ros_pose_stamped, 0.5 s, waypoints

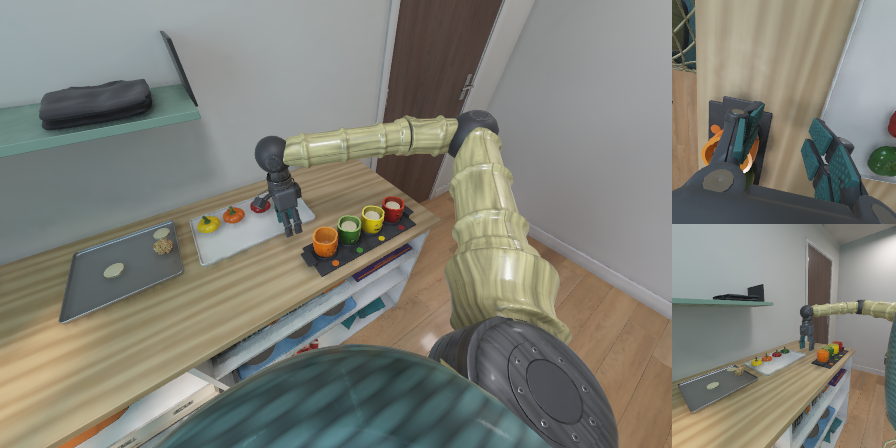R 622 -153 941, -1 -1 -100, 100 -1 -1, 61. Base. Head -29 45. Camera 121 -40 1437, 61 -34 -71, -49 -87 0
pose: {position: {x: 0.6218, y: -0.1532, z: 0.9410}, orientation: {x: 0.710, y: 0.704, z: -0.006, w: 0.001}}
gripper: {position: 0.0605}
base: {forward: 0.0000, left: 0.0000, turn_left: 0.000}
head: {pan: -0.509, tilt: 0.793}

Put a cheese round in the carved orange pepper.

pose: {position: {x: 0.6873, y: 0.0384, z: 0.9141}, orientation: {x: 0.710, y: 0.704, z: -0.002, w: 0.004}}
base: {forward: 0.0001, left: 0.0000, turn_left: 0.001}
